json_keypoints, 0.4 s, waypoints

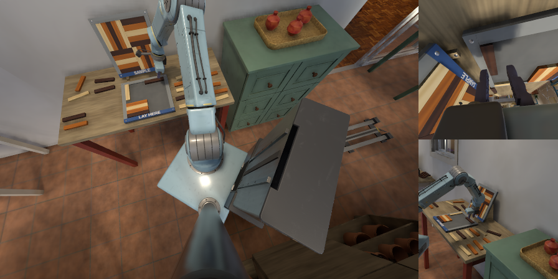R 550 -307 73, 24 23 -94, -71 70 -1, 30. Camera -33 136 685, 17 -32 -93, -88 -48 0
{"arm": {"points": [521.2, -334.6, 186.0, 567.6, -324.1, 73.0, 531.9, -289.2, 72.6]}}

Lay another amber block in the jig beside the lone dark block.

{"arm": {"points": [450.5, -360.7, 191.3, 480.9, -365.4, 72.7, 444.3, -331.4, 72.4]}}
